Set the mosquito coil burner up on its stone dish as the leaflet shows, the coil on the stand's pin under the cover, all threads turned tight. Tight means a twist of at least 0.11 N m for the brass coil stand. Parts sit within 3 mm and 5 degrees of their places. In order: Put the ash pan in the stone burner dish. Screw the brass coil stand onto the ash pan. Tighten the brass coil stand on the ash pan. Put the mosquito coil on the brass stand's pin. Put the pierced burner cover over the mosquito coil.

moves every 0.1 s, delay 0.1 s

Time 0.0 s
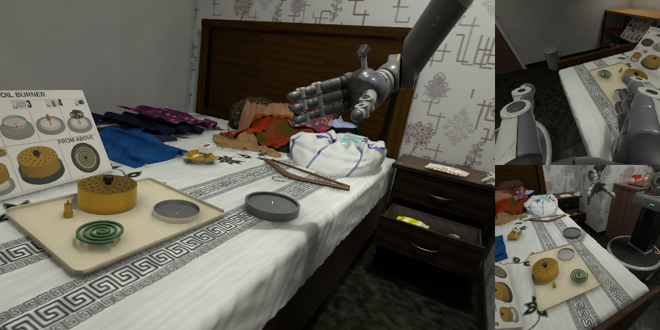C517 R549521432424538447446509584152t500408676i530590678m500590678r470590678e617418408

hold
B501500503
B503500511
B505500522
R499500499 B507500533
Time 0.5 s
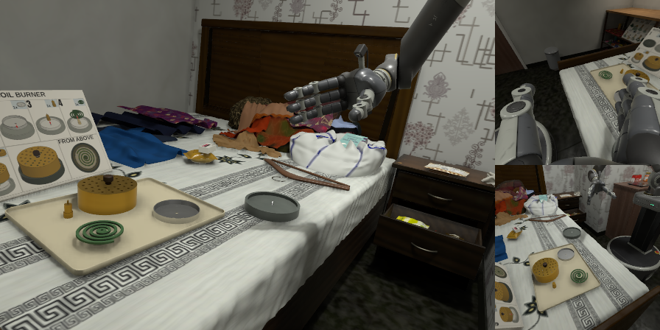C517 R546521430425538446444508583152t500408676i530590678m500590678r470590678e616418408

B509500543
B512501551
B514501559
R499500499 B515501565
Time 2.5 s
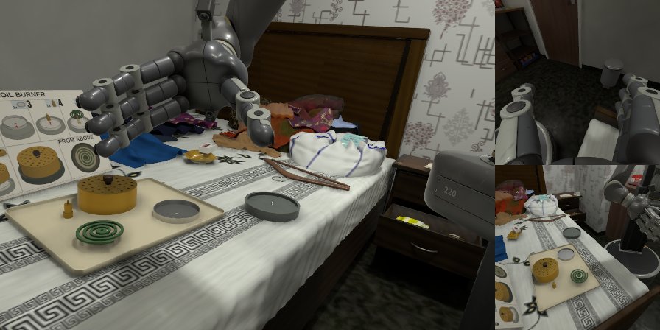C517 R486521338489538408402509515152t500408676i530590678m500590678r470590678e550418374

B509500471
R499500501 B513500458
B517499447
B520499438
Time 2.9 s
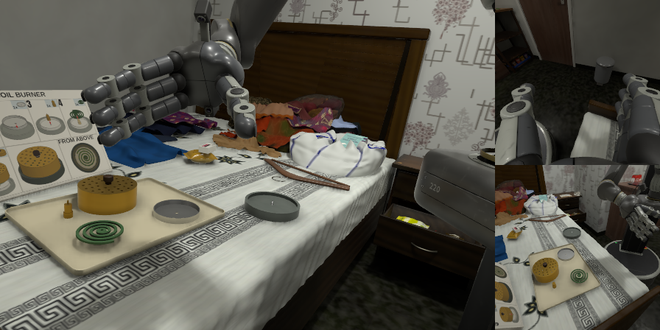C517 R481521353478538410404508528152t500408676i530590678m500590678r470590678e548418380

R500500501 B522499432
B523499428
B523499426
B523499427
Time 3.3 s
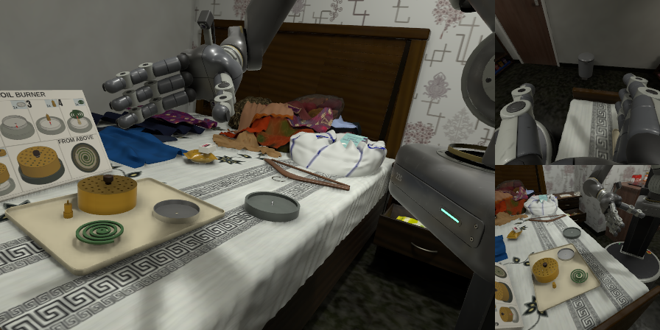C517 R475521376461538416411508545152t500408676i530590678m500590678r470590678e547418389

R500500500 B522499431
B520499437
B517499445
B514499456
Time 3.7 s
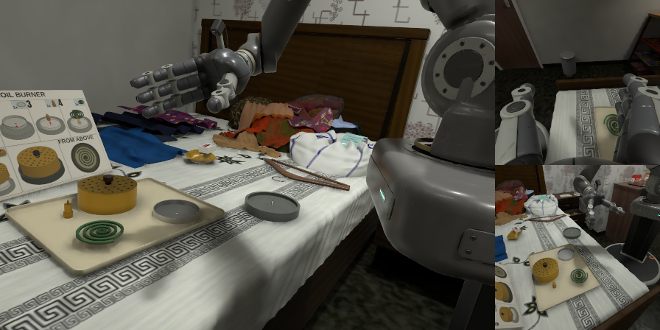C517 R475521402445538425422509562152t500408676i530590678m500590678r470590678e547419400

R500500499 B510500469
B506500482
hold
R500499498
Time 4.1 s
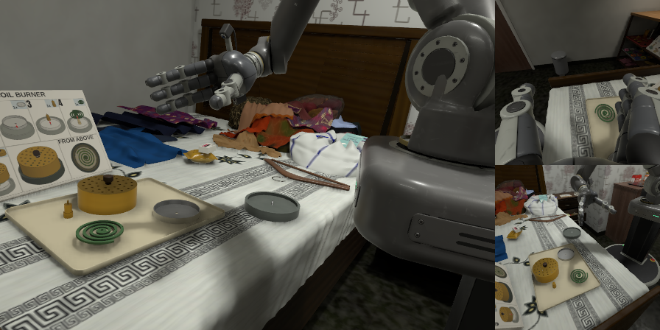C517 R476521413439538430427509568152t500408676i530590678m500590678r470590678e548419406

hold
hold
hold
hold
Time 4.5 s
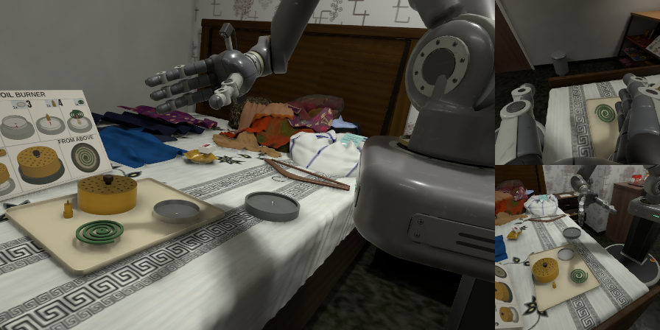C517 R476521412439538430427509568152t500408676i530590678m500590678r470590678e549418406

R500503500e500503500
R500510500e500510500
R500518500e500518501
R500524500e499522502
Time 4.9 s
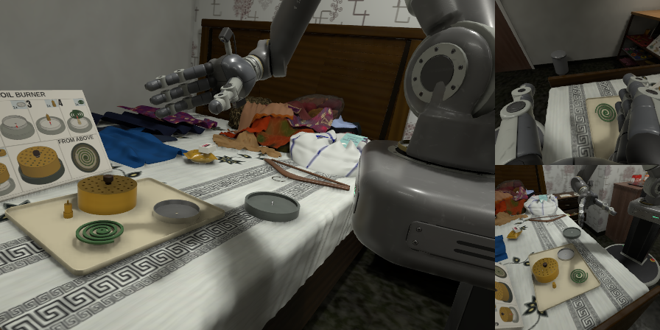C517 R476524412439538430427509568152t500408676i530590678m500590678r470590678e548420406

R500525500e499523502
R500523500e499522501
R500520500e500520500
R500519500e500519500
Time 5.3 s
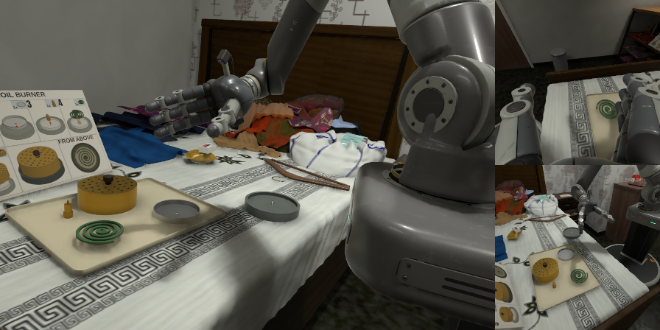C517 R476535412439538430427509568152t500408676i530590678m500590678r470590678e548430407

R500519500e500519500
R500515500e502517497
R500507500e502511496
hold
